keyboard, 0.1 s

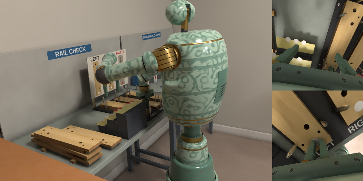R 29 569 1475, 2 100 2, 87 -3 50, 12. L -180 441 1453, 0 100 0, 54 0 84, 110. Base. Camera 623, -2 29 96, 100 6 0

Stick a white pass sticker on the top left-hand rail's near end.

R> r2 z3
